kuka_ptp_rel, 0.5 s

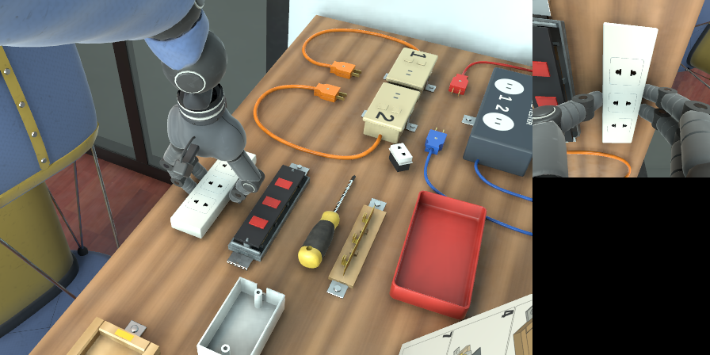R joints 122 4 -108 128 -47 15 20, 425 194 24, -10 17 -98, -96 -28 5, 48, tips 0 -35 176, 15 36 178, -15 35 178. Torso joints 485. Base. Camera 890 -241 660, -46 55 -70, 76 65 1

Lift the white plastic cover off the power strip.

PTP_REL {A1 -0.01, A2 0.05, A3 -0.02, A4 0.04, A5 0.00, A6 -0.01, A7 -0.02}
GRIP(54.4)
SET_thumb({thumb_x 0.0, thumb_y -3.7, thumb_z 0.2})
SET_index({index_x 0.0, index_y 3.5, index_z 0.1})
SET_middle({middle_x 0.0, middle_y 4.5, middle_z 0.3})
